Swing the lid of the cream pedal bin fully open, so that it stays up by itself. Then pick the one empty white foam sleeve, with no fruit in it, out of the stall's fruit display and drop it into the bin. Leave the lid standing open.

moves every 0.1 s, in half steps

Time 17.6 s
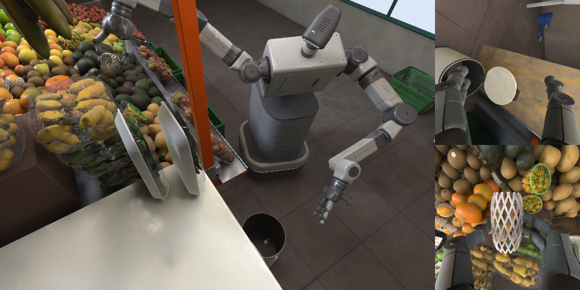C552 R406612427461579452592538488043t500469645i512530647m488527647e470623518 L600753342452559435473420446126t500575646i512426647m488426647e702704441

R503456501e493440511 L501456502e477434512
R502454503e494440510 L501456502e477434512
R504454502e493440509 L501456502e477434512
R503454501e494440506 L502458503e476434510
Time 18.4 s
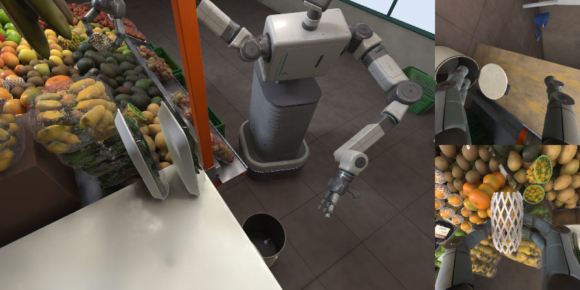C552 R406594426460579453591539488043t500469645i512530647m488527647e468600524 L600735342452559435474420446126t500575646i512426647m488426647e694677446

R503460498e497442502 L501466502e471436506
R502470496500500500500e495446503 L502476503e469444507
R503484494502500499500e496460500 L504490502e473460505
R502496496 L501500502e481480500
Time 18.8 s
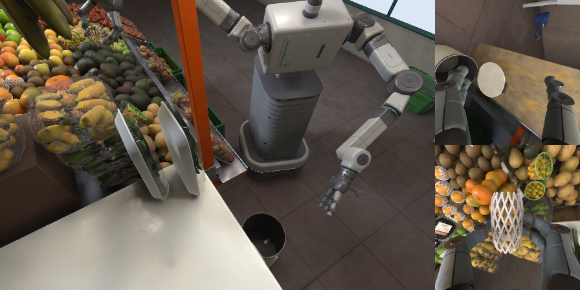C552 R406589425461579454592539488043t500469645i512530647m488527647e467589526 L600732342452560436474420446126t500575646i512426647m488426647e689666448

Le491496496
hold
L503488501
hold
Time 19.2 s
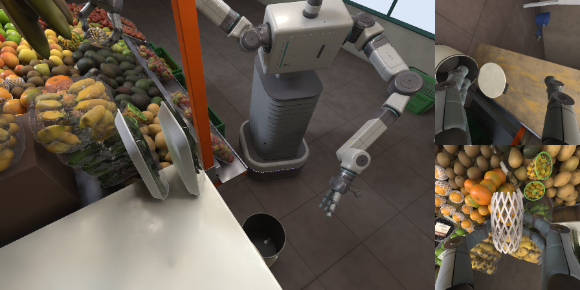C552 R406590424461580454592539489043t500469645i512530647m488527647e467589526 L600733342452560436474421445126t500575646i512426647m488426647e689665448

R514498504502496499500
R535512493504492495500
R562528479508484490500 L501496502
R588540471511478484500
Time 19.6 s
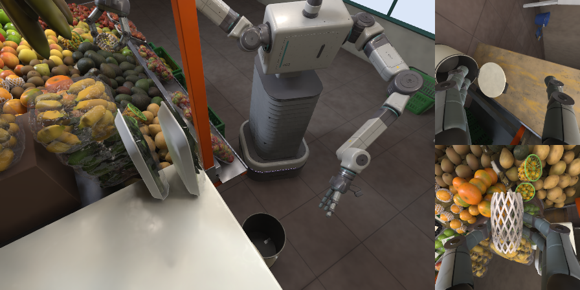C552 R414595422468583454594535497043t500469645i512530647m488527647e467589526 L600733342452560436474420445126t500575646i512426647m488426647e689665448

R606550467517474481500
R621556468518472480500
R626558470518470480500
R633560473517468478500
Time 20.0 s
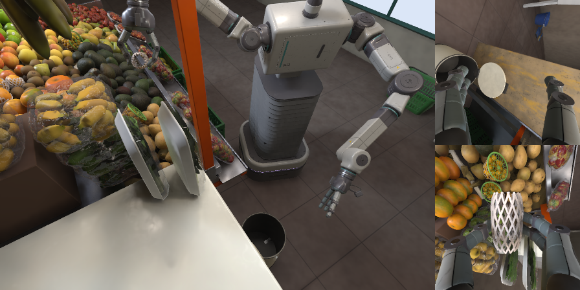C552 R436605415486590460596523517043t500469645i512530647m488527647e465590523 L600733342452560436474420445126t500575646i512426647m488426647e689665448

R635560476518470480500
R632558480519470482500
R635560481518470483500
R630560484516470484500
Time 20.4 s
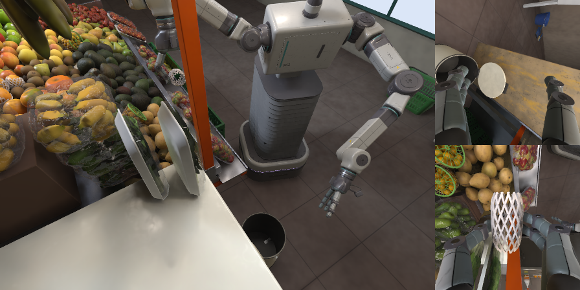C552 R467620410507596473591505541043t500469645i512530647m488527647e463592517 L600733342452560436474420445126t500575646i512426647m488426647e689665448

R630560488515472482500
R630562488515472482500
R630568488512472481500
R629572491510472482500
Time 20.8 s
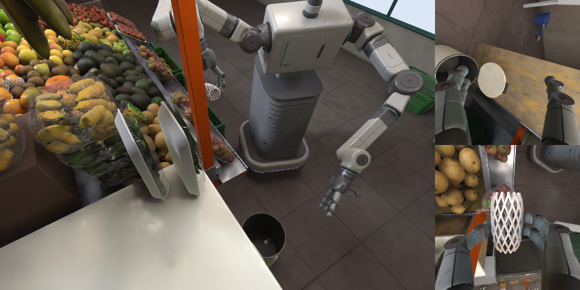C552 R493634407523596486581489558043t500469645i512530647m488527647e461594508 L600733342452560436474420445126t500575646i512426647m488426647e689665448

R628574492508474479500
R625576491506476478500
R623580492503478477500
R620584494502478476500i500492498
